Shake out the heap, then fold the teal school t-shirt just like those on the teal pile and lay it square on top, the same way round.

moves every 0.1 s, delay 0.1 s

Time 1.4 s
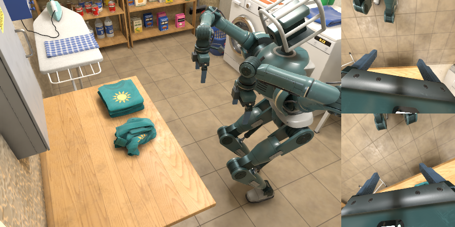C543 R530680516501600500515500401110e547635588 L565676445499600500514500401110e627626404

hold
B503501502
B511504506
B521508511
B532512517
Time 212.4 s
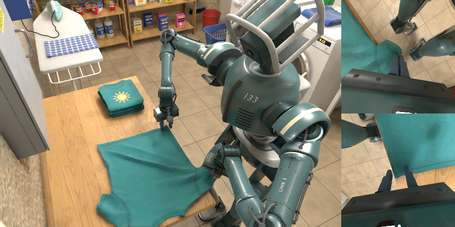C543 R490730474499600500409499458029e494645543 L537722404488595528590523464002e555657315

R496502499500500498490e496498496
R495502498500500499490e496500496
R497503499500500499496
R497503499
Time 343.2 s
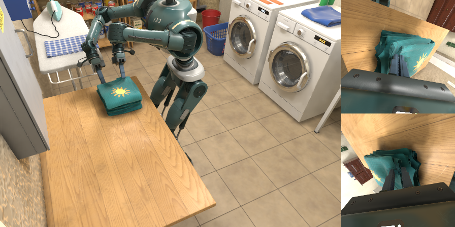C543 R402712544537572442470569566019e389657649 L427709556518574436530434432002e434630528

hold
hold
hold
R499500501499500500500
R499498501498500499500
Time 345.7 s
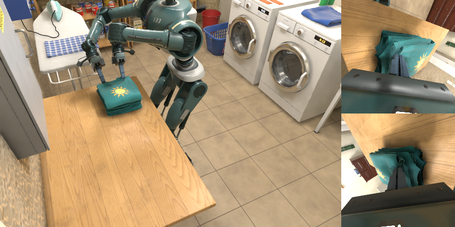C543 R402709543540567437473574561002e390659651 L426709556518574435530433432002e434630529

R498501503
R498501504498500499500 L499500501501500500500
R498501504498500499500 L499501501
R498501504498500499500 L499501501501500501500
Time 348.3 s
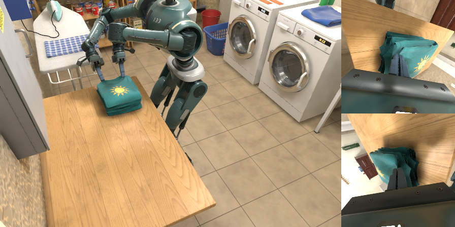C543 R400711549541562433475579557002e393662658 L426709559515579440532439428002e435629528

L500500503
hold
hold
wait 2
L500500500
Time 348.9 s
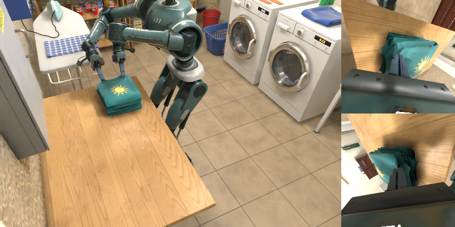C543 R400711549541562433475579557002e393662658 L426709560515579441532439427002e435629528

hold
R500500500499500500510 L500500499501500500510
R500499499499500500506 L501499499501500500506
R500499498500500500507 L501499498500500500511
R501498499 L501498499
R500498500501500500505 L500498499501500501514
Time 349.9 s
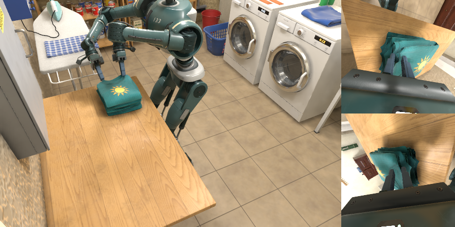C543 R400709549540565435474576559020e392659657 L426707559513583445533444424019e435627524

R497494505505500502500 L498493503505500502500
R497493506505500502504 L498491504505500502503
R497492507504500502500 L498490505504500502500
R497491507504500502503 L498490505504500502504
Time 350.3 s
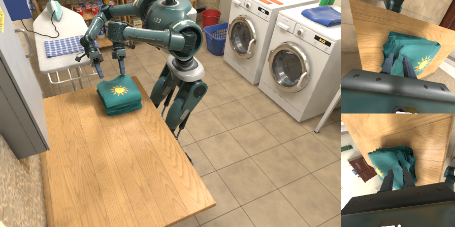C543 R398706552538570440471571564027e391655658 L426703561510587451535451420026e436624521

R496490508504500502500 L498489505505500502500
R496492506503500501500 L498491504504500502500
R498496503502500500500 L498495502
L499499501
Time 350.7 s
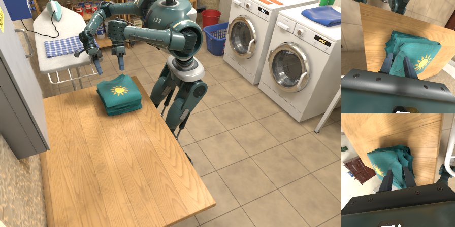C543 R397703554537574443470567568030e391652659 L425700562508589456536456418030e437622519

hold
hold
hold
R507497489506500502504 L503499489503500502503
R514494477511499503507 L506497478506500504507
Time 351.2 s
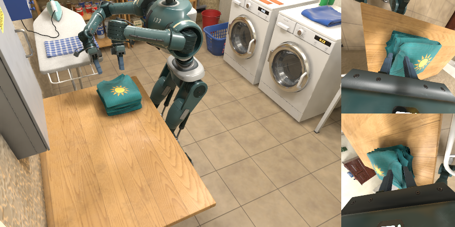C543 R397703554537574444470567568030e391652659 L425699563508589456536456418030e437622519

R517493470514499503500e487480455 L506496472507500506500
R515495473514499503504e490480454 L506496473507500506504
R514496477514499504500e494480453 L505497476507501506500e517490464
R513497477514499504504 L505498477507501506503
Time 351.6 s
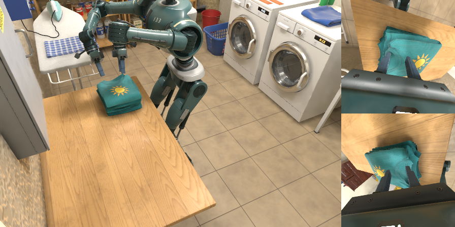C543 R403700544534584458466552578041e386645642 L427698552500593464539467414041e441618504

R513496478514499503500 L505498479507500505500
R513498480514499503504 L505499480507500505504
R512499481514499503500 L504499481507500506500
R511500482514499503503 L504499482507501506504
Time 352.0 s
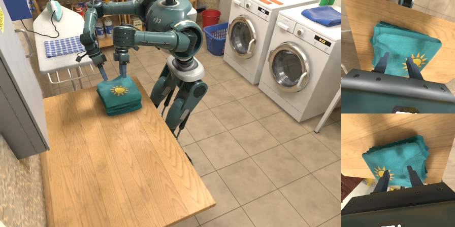C543 R409699534529594480462530587049e388637617 L429697542491597476540481410048e452616486

R510500483514500503500 L504499483507501506500
R509500484514499503504 L504500484506500506504
R509500486514499503500 L504500486506500506500
R509501487512499503500 L504501487506501505500
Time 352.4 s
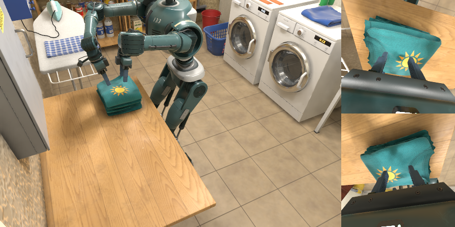C543 R413699528526597498461512591056e392635603 L430697536483597484541493409056e459617477

R509503486508500502500 L504503486504501503500
R509507485503500501500 L504507486502500501500
R507512487 L504511489
R504514490 L503514492
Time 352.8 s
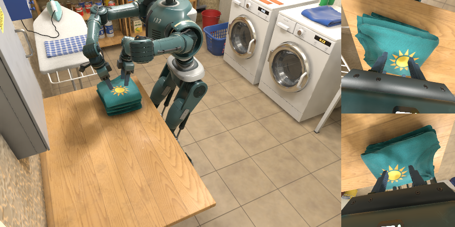C543 R417700522522597511460499592056e399635590 L432698530478597491540500408056e468619468

R502514495 L502515495
R501514498 L501514498
R500514500 L500513500
R500514500 L500513501e494505503
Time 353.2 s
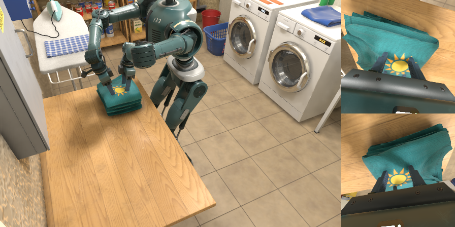C543 R418706519522597510460500591056e401639587 L433704527478597491540500408056e469623467

R500511500 L500511500
R500507500 L500507500
R500504500 L500504500
hold
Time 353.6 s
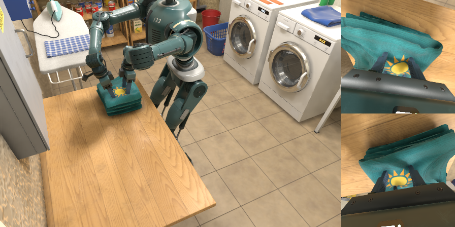C543 R418711519522597510460500592056e401641587 L433709527478597491540500409056e467625467

hold
hold
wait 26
R500496500 L500495500
R500491500 L500490500
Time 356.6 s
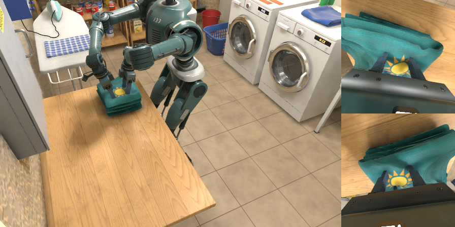C543 R418711519522597510460500592056e401641587 L433708528478597491540500409056e467625467

R500488500 L500488500
R500487500 L500488500
R500487500 L500488500
R500488500 L500487500
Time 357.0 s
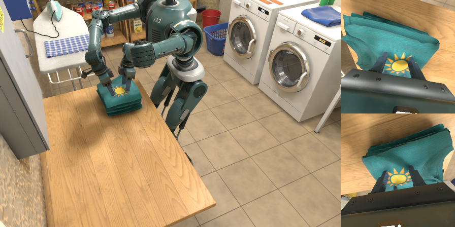C543 R418705519522597510460500592056e401638587 L433703528478597491540500408056e469622467

R500488500 L500487500
R500488500 L500489500
R500493500 L499493500
R500498500
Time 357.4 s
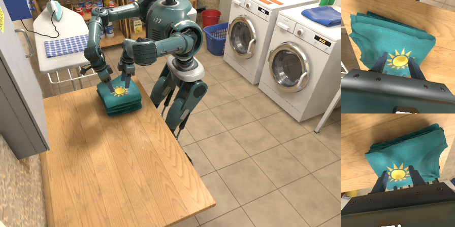C543 R418701519522597510460500592056e401636588 L433699528478597491540500408056e470620467

R500500500
hold
R499500502 L500501502
R494500510499500500500 L497501514499500499500
R489500519498500501500 L494500527499500498500
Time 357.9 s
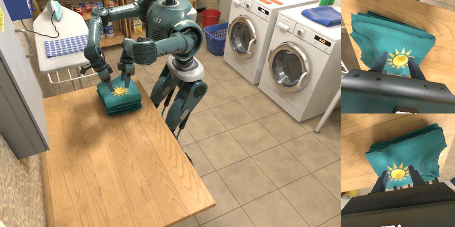C543 R417701520522597510460500592056e399635589 L433699528478597490540500409056e468619468

R486500524497500501500 L493500533498500497500e467495530
R487500524497500501500 L493500531498500497500e470496531
R488501521498500501500 L494500528499500497500e475498528
R489501518498500501500 L495501525499500497500
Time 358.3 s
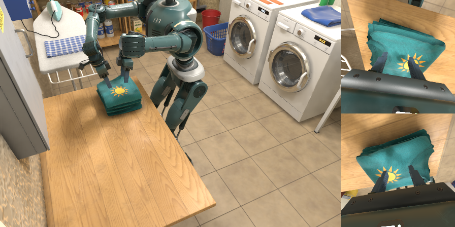C543 R412701529521598506460503591056e393634601 L430699542482598488540496409056e455618481

R491501515498500501500 L496501521499500498500
R492501513498500501500 L496501518499500498500
R495501509498500501500 L497501512499500497500
R496502505497500501500 L498502508499500498500
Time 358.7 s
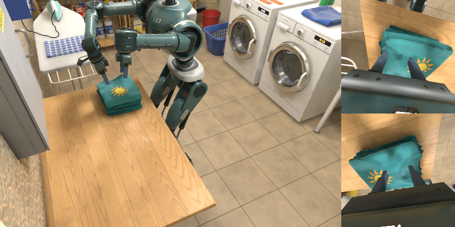C543 R409701535520598503460505591056e391633607 L428699549485598486540493409056e450618488

R498504502 L500504504499500499500
R499507501 L500507501
R500511500 L500512500
R500515500 L500515500
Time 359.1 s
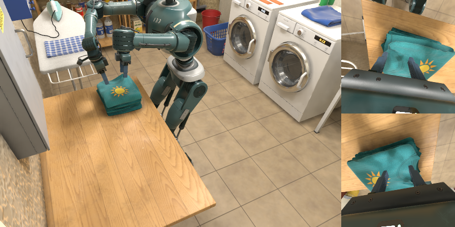C543 R408703536519598501460507591056e390634610 L428701552487598485540491409056e447620491

R500516500 L500516500
R500515500 L500516500
R500512500 L500513500
R500508500 L500508500
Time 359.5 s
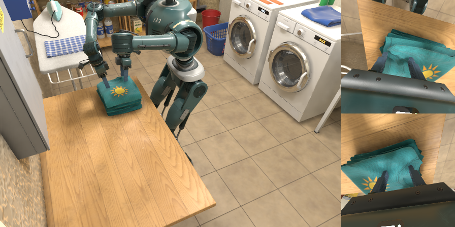C543 R408710536519598501459507591056e390638609 L428708552488598485540491409056e445624492

R500504500 L500504500
hold
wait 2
R500499500 L500499500
R500496500 L500496500
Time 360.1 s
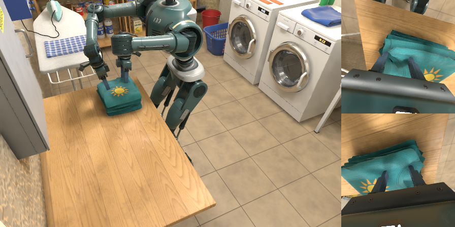C543 R408711536519598501459507591056e390639609 L428710552487598485540491409056e445625492

R500492500 L500492500
R500488501 L500488500
R500485501 L500484500
R500482500 L500482500
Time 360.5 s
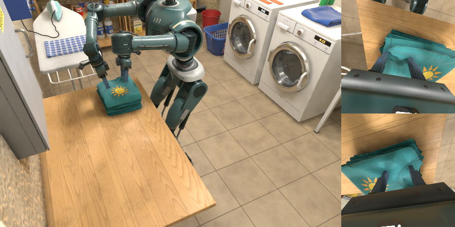C543 R408708537519598501460507591056e390636609 L428706552487598485540492409056e446622491

R500480500 L499480500
R500479500 L499479500
R500486500 L500486500
L500495500
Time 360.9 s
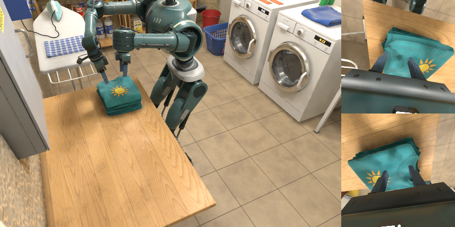C543 R408699536519598500460507591056e390632610 L428697552487598485540491409056e448618490

hold
hold
R498496505500500501503 L503495496501500499503
R497491511500500502506 L506490492502500498505
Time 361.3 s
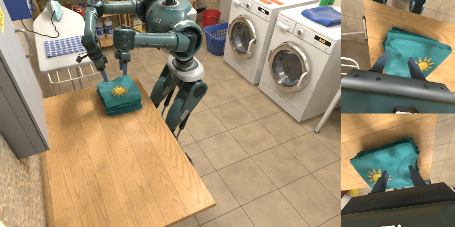C543 R407699537519598501460507591057e390632611 L428697552488598485540491409057e449618489

R495488514499500503500 L507488491502500498500
R496488514499500503500 L508489491502499498503
R495488513499501503500 L507489491502499498500
R495488513500500503505 L508488491502500497503
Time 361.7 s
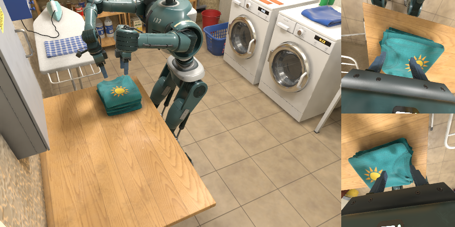C543 R406695542515599500459507591062e389629616 L431692548490599488540493409064e453616484

R496488514500500503500 L507488491502500497500e513493488
R496488514499500503503e500488515 L507488491502500498500
R495489514499500503500 L507489491502500498500
R495489512 L507489491502500498500
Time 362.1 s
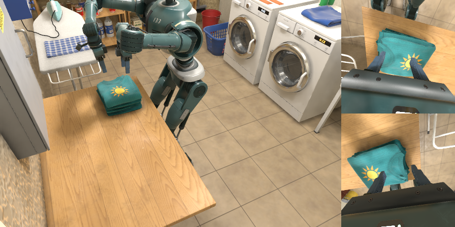C543 R404690548511599499460506591070e388625622 L434687544494599491540494409067e458614479

R497493508500500501500 L504493494
L502498498500500499503
hold
hold
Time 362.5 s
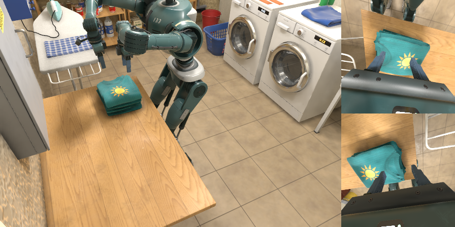C543 R402686551509600498459505591070e388622626 L436684542496600493540495409070e462613476

hold
hold
B497500500
B489500500
R501500500 B477500500
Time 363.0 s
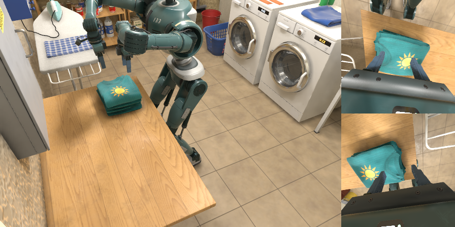C543 R403687551509600498459505591070e388622626 L436685542496600493540495409070e462613476

B464500500
B453500500
B445500500
B439500500
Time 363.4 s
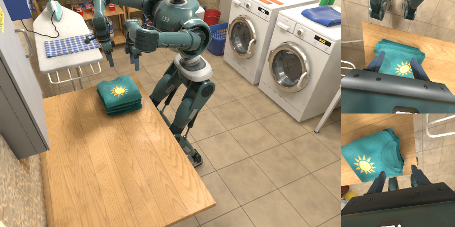C543 R415687557509600498459505591070e401622632 L448685548496600493540495409070e474613482

B435500500
B434500500
B436500500
B440500500
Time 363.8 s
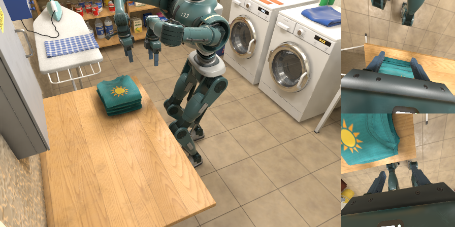C543 R440687568509600498459505591070e426622643 L473684559496600493540495409070e499613493

B447500500
L499500500 B455500500
B465500501
B477500501
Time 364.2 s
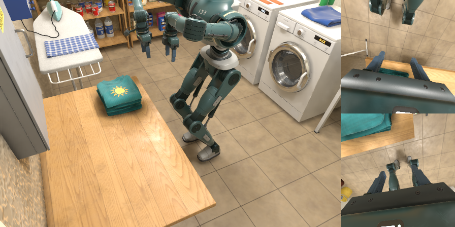C543 R463686579509600498459505591070e450622655 L496684570496600492540495409070e523613505

B490500500
hold
hold
hold
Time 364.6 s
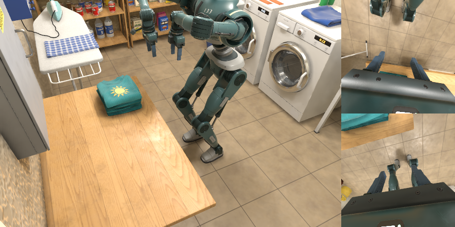C543 R467687580509600498459505591070e452622656 L500684571496600493540495409070e526613506

hold
hold
hold
hold
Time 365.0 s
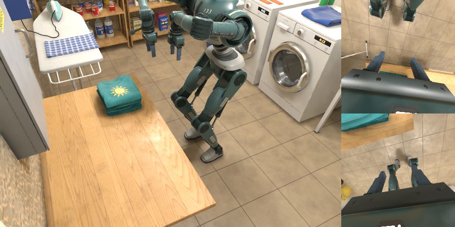C543 R467687580509600498459505591070e452622656 L500684571496600493540495409070e526613506

hold
hold
hold
hold
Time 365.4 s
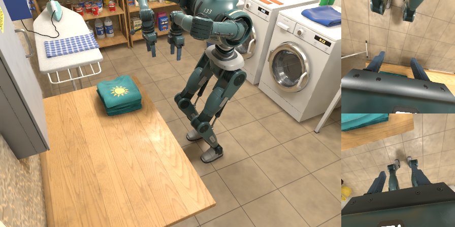C543 R467687580509600498459505591070e452622656 L500684571496600493540495409070e526613506

hold
hold
hold
hold
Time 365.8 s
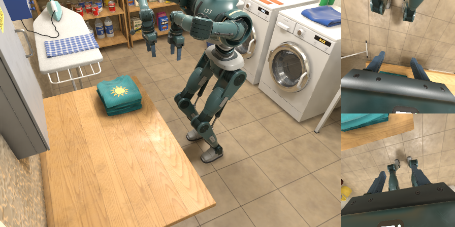C543 R467687580509600498459505591070e452622656 L500684571496600493540495409070e526613506

done
